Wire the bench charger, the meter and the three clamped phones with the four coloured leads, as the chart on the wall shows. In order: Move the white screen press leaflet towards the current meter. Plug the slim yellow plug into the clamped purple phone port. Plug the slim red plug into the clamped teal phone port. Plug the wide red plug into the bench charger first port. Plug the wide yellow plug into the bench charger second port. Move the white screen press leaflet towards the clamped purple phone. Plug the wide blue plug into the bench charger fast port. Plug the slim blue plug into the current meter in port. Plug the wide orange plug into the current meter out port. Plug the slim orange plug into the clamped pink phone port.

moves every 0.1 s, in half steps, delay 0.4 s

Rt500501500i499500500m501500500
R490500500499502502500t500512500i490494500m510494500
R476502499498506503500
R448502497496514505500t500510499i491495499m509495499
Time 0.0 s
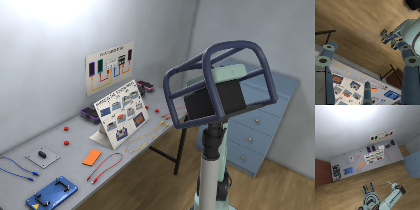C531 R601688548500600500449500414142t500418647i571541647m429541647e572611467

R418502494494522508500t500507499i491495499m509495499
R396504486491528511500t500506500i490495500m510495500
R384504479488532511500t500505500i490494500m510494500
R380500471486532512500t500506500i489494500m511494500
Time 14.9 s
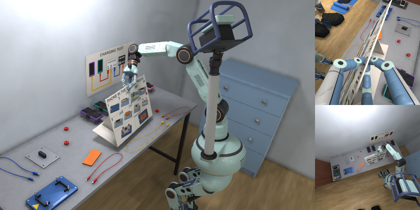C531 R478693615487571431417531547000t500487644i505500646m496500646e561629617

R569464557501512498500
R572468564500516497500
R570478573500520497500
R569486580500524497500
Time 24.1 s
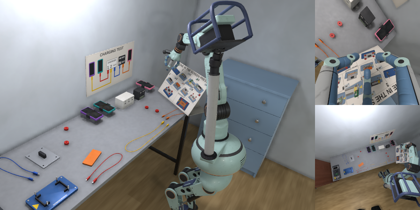C531 R545694712474594522529485595044t500470647i526515646m474515647e592615619

R445596454490478484500
R447594448491478485500
R451594443491478485500
R457586445493480487500
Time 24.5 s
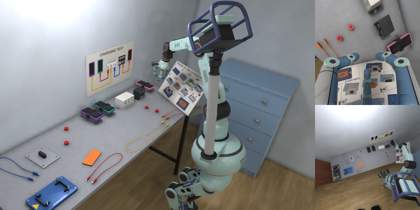C531 R528717702485598510506491599044t500470647i526515646m474515647e580622627

R463580450494482488500
R476574463496486492500
R488570480498492496500
R496554492
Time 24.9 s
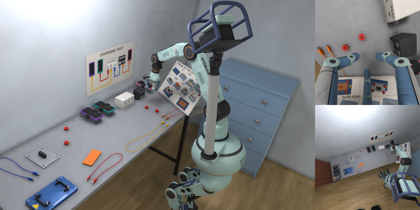C531 R518737690496600502489497599044t500470647i526515646m474515647e569631631

R500536497
R500518500
hold
hold
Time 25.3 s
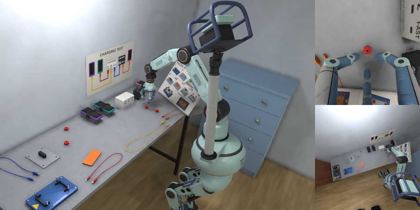C531 R514751684500600500482500598044t500470647i526515646m474515647e563636633

R502512501
R502526501
R500536500
R500540500
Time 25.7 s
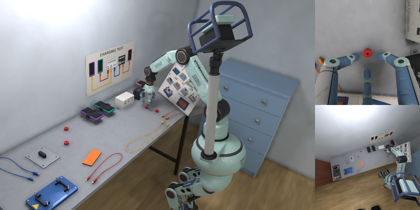C531 R514754684500600500482500598044t500470647i526515646m474515647e562638634

R500536500
R501528498
R501516498
hold
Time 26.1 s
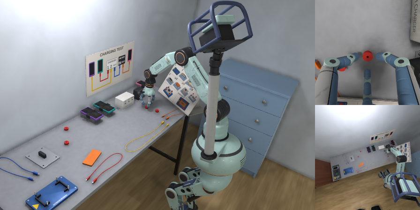C531 R514761684500600500482500598044t500470647i526515646m474515647e560642636

R500500500
hold
Rt500505500i496498500m505498500
hold
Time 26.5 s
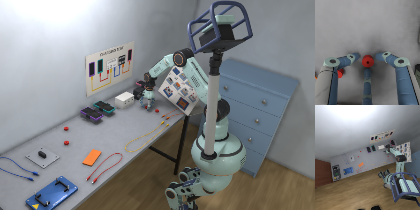C531 R515765684500600500482500598044t500470647i526515646m474515647e559644637

Rt500505500
Rt500505500i496498500m505497500
Rt500505500i496498500m504497500
Rt500505500i496498500m504497500
Rt500505500i496498500m505497500
Rt500501500i501500500m505498500
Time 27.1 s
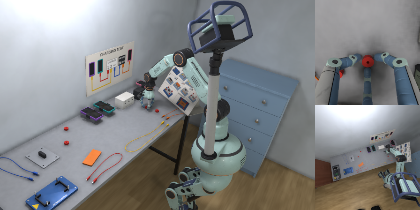C531 R515765684500600500482500598035t500475647i523513646m478513647e559644637

Ri501500500m505498500
Rm505497500
Rt500505498i495497498m503498498
Rt500508497i490495496m506496496
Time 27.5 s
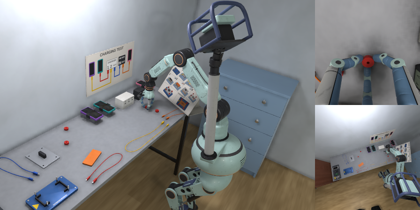C531 R515765684500600500482500598025t500480647i519512647m483509647e559644637

Rt500510496i488494495m508495495
R500498500t500507497i491495496m506496496
R501488498m507496496
R508480493i492494496
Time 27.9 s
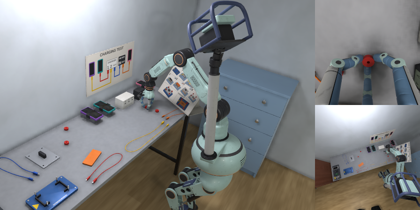C531 R515765684500600500482500598023t500481647i520511647m486508647e559644637

R529486480
R543494468t500507497i491494496
R538504471498500499500m507495496
R521512483
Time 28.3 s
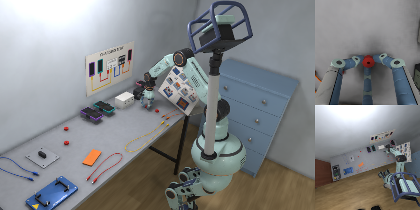C531 R515764684500600500482500598022t500482646i519512646m486508646e560642636

R507510495t500508497i490493496m508495496
hold
hold
Rt500509496i489493495m509495496
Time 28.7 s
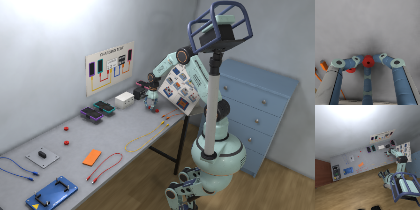C531 R522763678500600500482500598022t500482646i519511646m486508646e563638634

R500502500
R500506500
R500508500m509494495
R500506500i488492494
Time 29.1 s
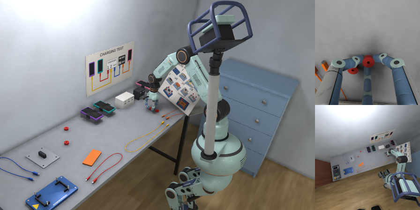C531 R523764678500600500482500598022t500482647i519511647m486508646e563638634

R500506500
R500508500
R500500500
hold
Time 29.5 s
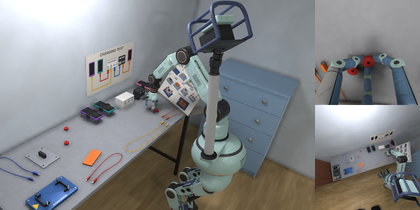C531 R523765678500600500482500598022t500482646i519511647m486508646e562638635

hold
hold
hold
hold
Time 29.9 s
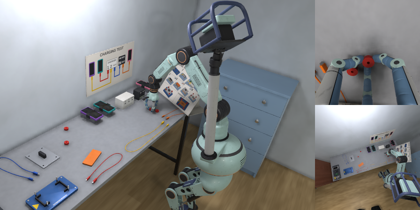C531 R523765678500600500482500598021t500482646i519511646m486508646e562638635

Rt500507497i491494496m508496496
Rt500503499i497498499m503498499
Rt500499500i501500500m499500500
Rt500497500i502501500m497501500
Rt500495500i504502500m496502500
R500500500t500489500i509505500m489507500
R500492500t500491500i510506500
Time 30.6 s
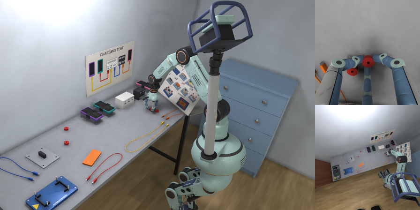C531 R523765678500600500482500598023t500481647i520512646m485508646e562638635

R500484500t500495500i507504500m493504500
R501470498i500499500
R501460498i497498500
R500456500
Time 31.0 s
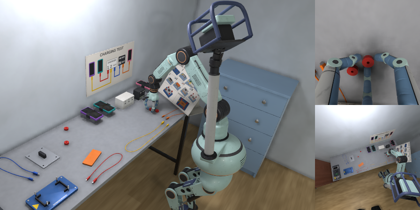C531 R523765678500600500482500598042t500471647i527516646m477513646e562638634

R499460502
R500474500
R500486500
hold
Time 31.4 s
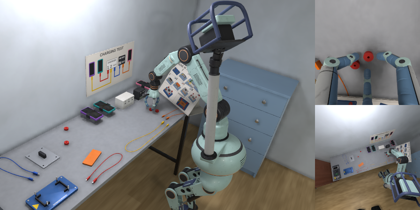C531 R523757678500600500482500598045t500470647i527515646m474515646e565634632

hold
R500500500
hold
R502498501t500506500i495497500m505498500
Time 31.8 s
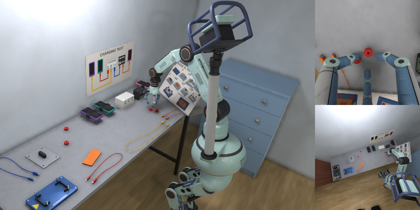C531 R523753678500600500482500598044t500470647i526515646m474515646e567632630

R512492504502510501500i491495500m508495500
R524482509503524500500t500506500i496498500m504498500
R546466513502544497500t500506500i496498500m504498500
R566452519502564497500t500503499i497498499m503498499
R579444519504576495500t500508496i489494495m511494495
R583442517504580495500t500504499i496498499m504498499
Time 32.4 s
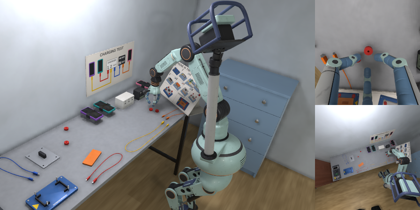C531 R525751679500600501491499600031t500476647i520512646m480511646e568630630

R584444516505582497500t500509497i491495496m509495496
R583444515507582495500t500496502i504502503m496502503
R583446515507582495500t500495502
R581446513508582496500
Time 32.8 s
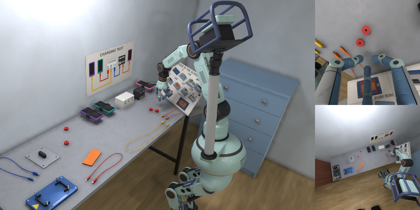C531 R539741682503600502536497593018t500482645i514508644m486508644e576625627

R581446513511582496500
R581446513512582497500
R581446513512582497500
R581446511514582498500
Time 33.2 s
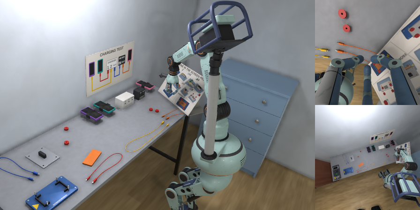C531 R560727686507600504588492547022t500480646i516509646m484509646e588616618

R576448507514578498500
R570452505513572500500
R554464502510556500500
R536478500507536498500
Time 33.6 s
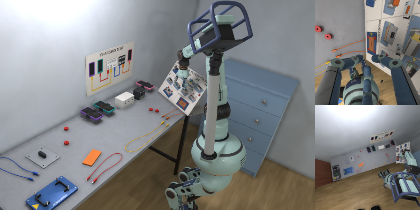C531 R578715689511599508598490485024t500480646i517510647m483510647e595612610

R516490500502518497500
hold
hold
hold
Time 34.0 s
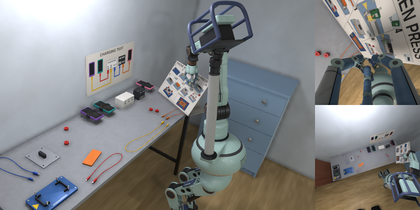C531 R590707689515598511583493445024t500480646i517510647m483510647e598610605

B500501500
B500504500
B500508500
B500513500
B500517499
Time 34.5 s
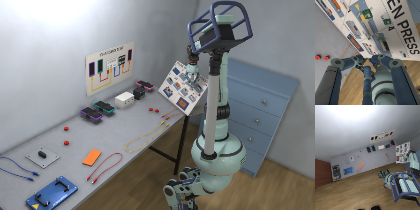C531 R591707689516598510582493443024t500480646i517510647m483510647e598610605

B500521499
B500524499
B500527500
B500530500
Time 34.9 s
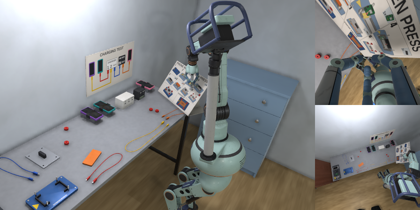C531 R589707686516598510582493443024t500480646i517510647m483510647e595610600

B500533499
B501535499
B501536499
B500537499
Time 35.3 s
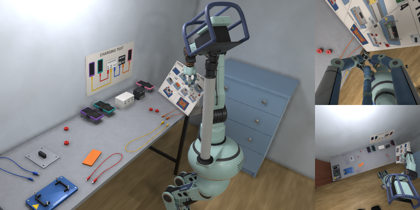C531 R583707676516598510582493443024t500480646i517510647m483510647e589610591

B500537499
B500537499
B500536499
B500536499
